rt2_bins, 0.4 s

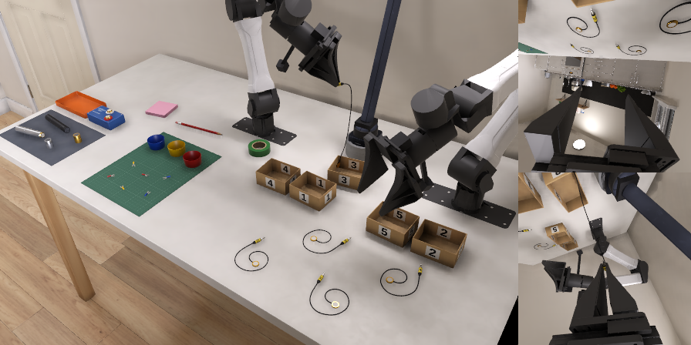R 116 -30 254, -25 75 -61, -97 -15 21, 6. L 315 184 139, 78 -43 -45, 49 87 1, 75. Camera 1007 500 773, -60 -53 -60, -62 78 -7

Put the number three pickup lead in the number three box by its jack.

0 140 135 98 110 144 114 255 128 128 128 128 128 128 0
